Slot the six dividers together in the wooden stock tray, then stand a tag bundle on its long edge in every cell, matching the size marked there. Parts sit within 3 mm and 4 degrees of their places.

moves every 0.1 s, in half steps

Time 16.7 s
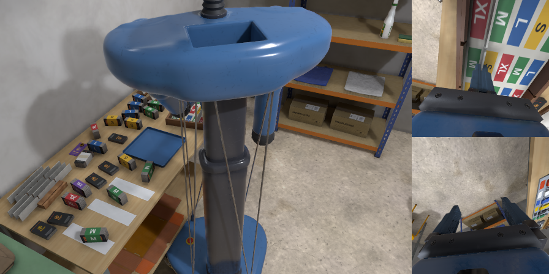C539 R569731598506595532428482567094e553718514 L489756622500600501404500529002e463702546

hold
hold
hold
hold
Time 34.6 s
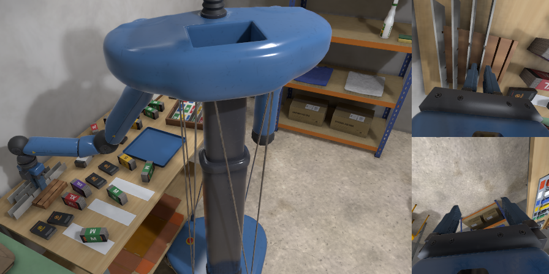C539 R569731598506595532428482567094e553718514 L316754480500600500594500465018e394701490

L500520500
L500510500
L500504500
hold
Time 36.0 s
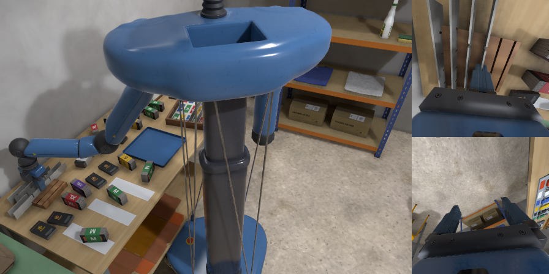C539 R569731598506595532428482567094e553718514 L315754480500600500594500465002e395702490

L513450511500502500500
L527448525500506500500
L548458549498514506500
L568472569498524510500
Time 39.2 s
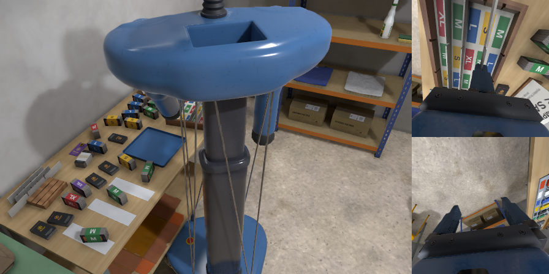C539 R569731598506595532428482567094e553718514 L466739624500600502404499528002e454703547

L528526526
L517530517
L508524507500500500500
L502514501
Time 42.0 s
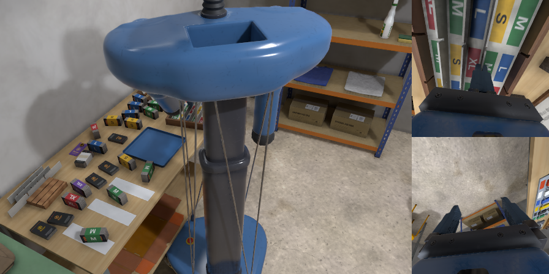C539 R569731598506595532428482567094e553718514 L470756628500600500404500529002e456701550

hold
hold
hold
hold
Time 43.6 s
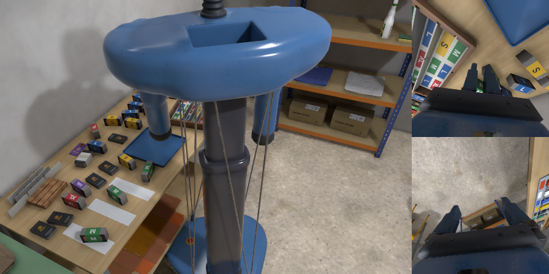C539 R569731598506595532428482567094e553718514 L428742601499599513403502474018e442715520

L386498413504432500500
L387498411503430497500
L385498408503428497500
L388498407503426499500
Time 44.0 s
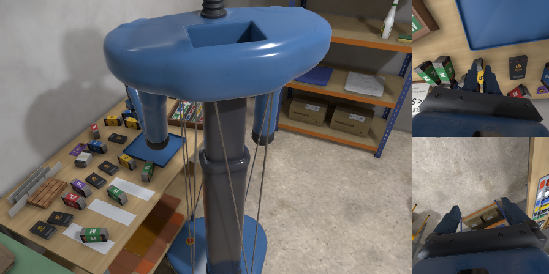C539 R569731598506595532428482567094e553718514 L406742584494599514425505434018e440717509

L389498405501424498500
L389498403501424496500
L392498402503424497500
L393498400503422499500
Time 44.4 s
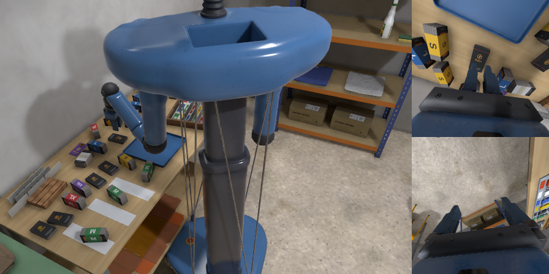C539 R569731598506595532428482567094e553718514 L379741561489599512479509403018e438717505

L393498399503424499500
L394498397503426499500
L397498396503426499500
L399498394501430496500
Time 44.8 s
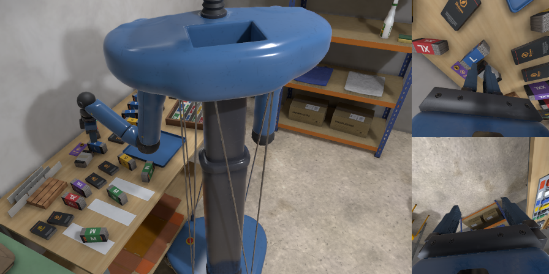C539 R569731598506595532428482567094e553718514 L356740538486599507535512407018e430716504

L400498393501434496500
L401498391501436496500
L405496390502440494500
L408496389501446492500
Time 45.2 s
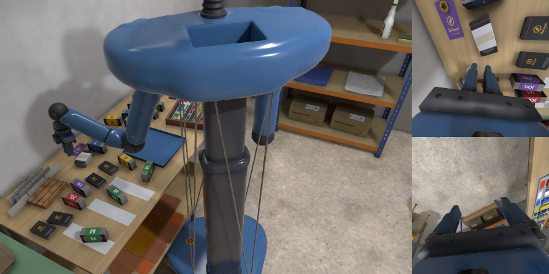C539 R569731598506595532428482567094e553718514 L337740518487599503570511430018e415712502

L410498388499450491500
L417498393499458491500
L424500402500468489500
L439510420500478489500
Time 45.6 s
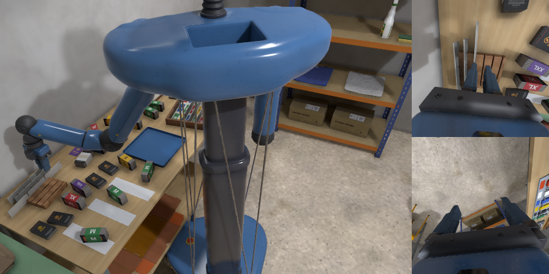C539 R569731598506595532428482567094e553718514 L319740495495600501591505458018e396703495

L455520440498488493500
L471530459499496497500
L482532476
L491526490
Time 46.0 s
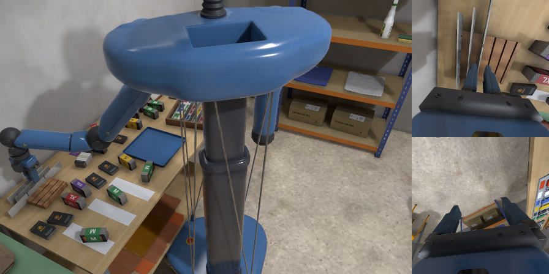C539 R568731598506595532428482567094e553718514 L310745483500600500594500465018e388697491

L499516497500500500500
L500508500
hold
hold
hold
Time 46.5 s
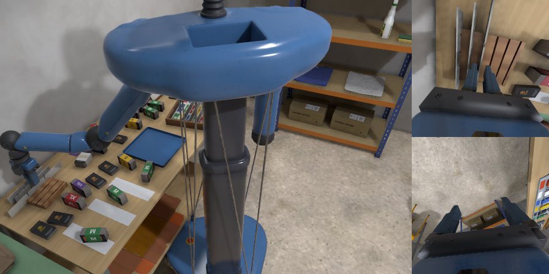C539 R569731598506595532428482567094e553718514 L309748482500600500594500465018e388697491

L500506500
L500514500
L499522502
L499530502
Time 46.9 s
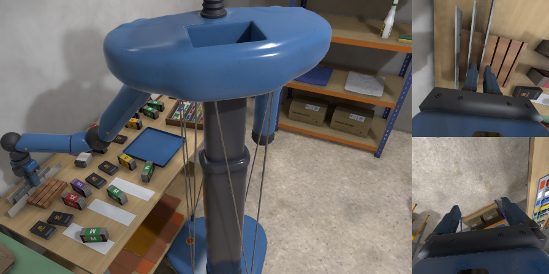C539 R569731598506595532428482567094e553718514 L309751483500600500594500465018e388697491

L502528501
L502522501
L500512500
hold
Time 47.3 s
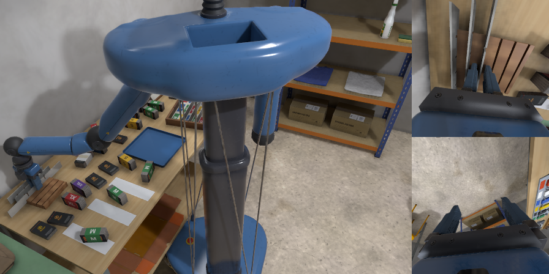C539 R569731598506595532428482567094e553718514 L309756483500600500594500465018e388697491

hold
L500498500500500500482
hold
hold
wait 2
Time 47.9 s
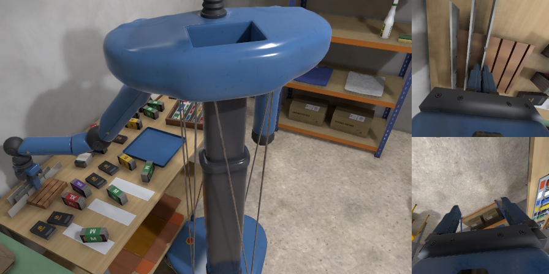C539 R569731598506595532428482567094e553718514 L309756483500600500594500465008e388697491

hold
hold
hold
L500480500
L503458503
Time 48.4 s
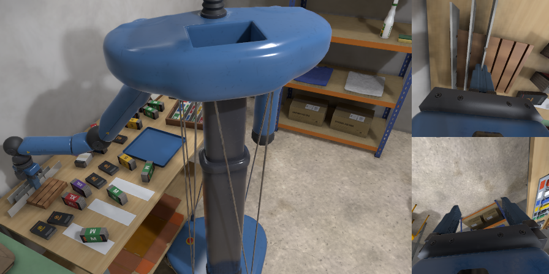C539 R569731598506595532428482567094e553718514 L309755483500600500594500465002e388697491

L512446518500502500500
L527444536499508502500
L544456564498518506500
L561472590498528510500
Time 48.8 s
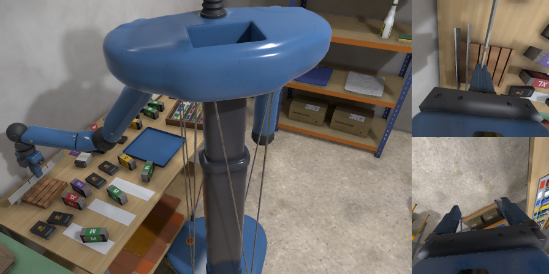C539 R568730598506595532428482567094e553718514 L314743491497600500591502459002e394701495

L575484606499540513500
L581490613499548513500
L584492614500552511500
L587494613499558508500
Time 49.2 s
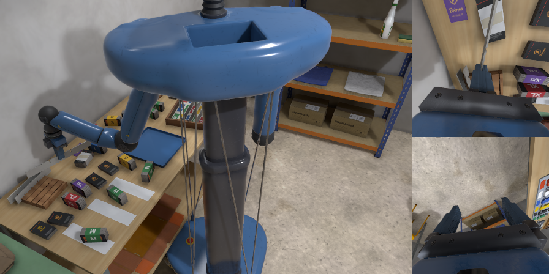C539 R569731598506595532428482567094e553718514 L330740512488599501575509434002e413711502

L588496611497564507500
L590498610498566506500
L593498609498570506500
L593498609498574506500
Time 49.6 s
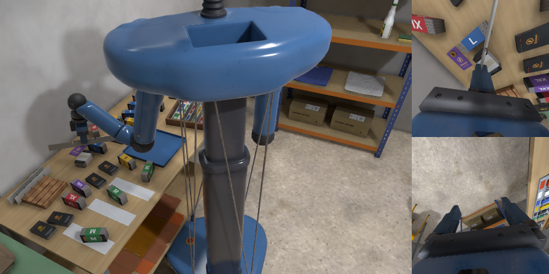C539 R569731598506595532428482567094e553718514 L352739539484598506529511405002e427716506

L595498608497574503500
L598500607497576503500
L599500605497578503500
L599500603496578505500
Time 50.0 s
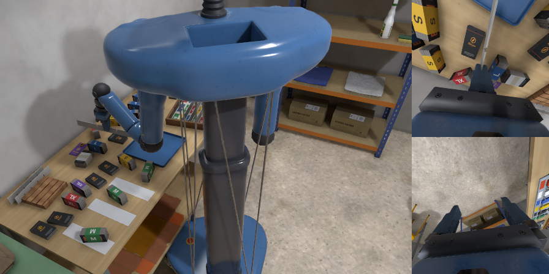C539 R569731598506595532428482567094e553718514 L374739562486598512472508404002e435717507

L602500602496578505500
L605498601497576503500
L607498600497574503500
L608498598497574503500
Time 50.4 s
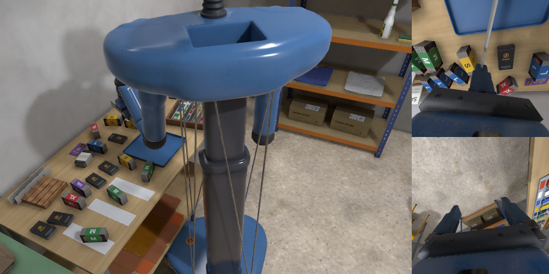C539 R569731598506595532428482567094e553718514 L397738583490598516424502435002e438716512

L609500596497572503500
L609500594497568503500
L613498591495564502500
L613498589495560502500
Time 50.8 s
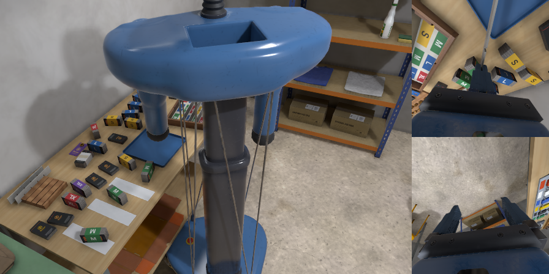C539 R569731598506595532428482567094e553718514 L418738601495599516403499475002e440714524

L614498587493556502500
L613498585491550501500
L609500579489542500500
L598504568487534499500
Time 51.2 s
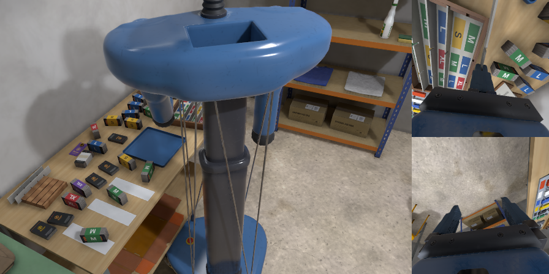C539 R569731598506595532428482567094e553718514 L445738621499600509402497518002e446707541

L578510554487522499500
L558518540487510499500
L539526526492504499500
L526530516
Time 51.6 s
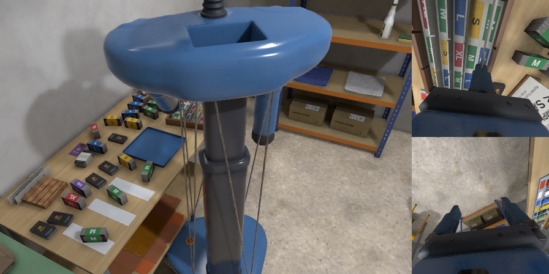C539 R569731598506595532428482567094e553718514 L459742630499600500404500529002e452699552

L512526507
L504516501
hold
hold
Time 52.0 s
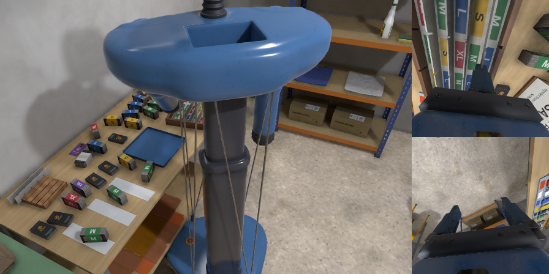C539 R569731598506595532428482567094e553718514 L461746631500600500404500529002e452699552

hold
L500506500
L501512498
L499514497
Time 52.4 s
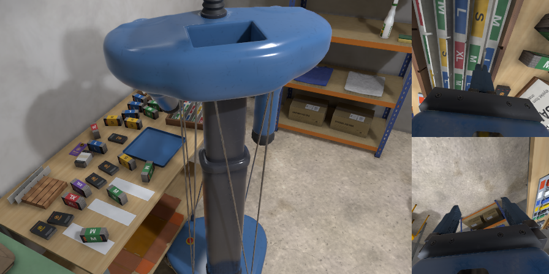C539 R569731598506595532428482567094e553718514 L461747631500600500404500529002e452699552

L500512500
L500508500
L500506500
hold
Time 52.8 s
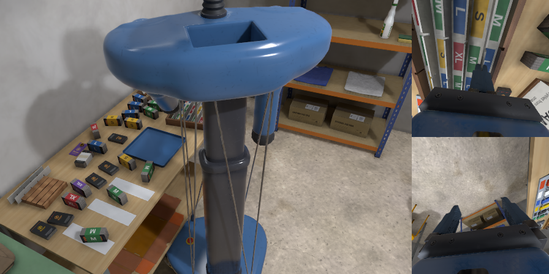C539 R569731598506595532428482567094e553718514 L461749631500600500404500529002e452700552

hold
hold
L500508500
L501518498
